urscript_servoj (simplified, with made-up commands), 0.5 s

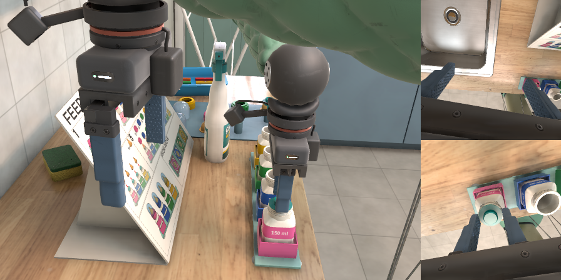R joints 74 -1 -98 105 -108 86 -81, 485 294 1023, 0 0 -100, 14 -99 0, 36. L joints 68 80 -67 116 87 -92 34, 633 526 1207, 0 0 -100, 0 -100 0, 110. Torso joints 885. Base. Camera 492 874 1430, 17 -86 -48, -98 -20 2
right: servoj([1.2893, -0.0127, -1.7190, 1.8265, -1.8896, 1.5035, -1.4088])
right: rq_move(171)
left: servoj([1.1925, 1.4048, -1.1758, 2.0193, 1.5179, -1.6141, 0.6007])
left: rq_move(0)
set_torso([0.885])
set_base([0.000, 0.000, 0.0000])

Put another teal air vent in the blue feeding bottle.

right: servoj([1.3295, 0.1339, -1.6823, 1.9823, -1.8571, 1.5332, -1.4129])
left: servoj([1.1933, 1.4040, -1.1755, 2.0201, 1.5177, -1.6155, 0.6023])
set_base([0.000, 0.000, 0.0001])
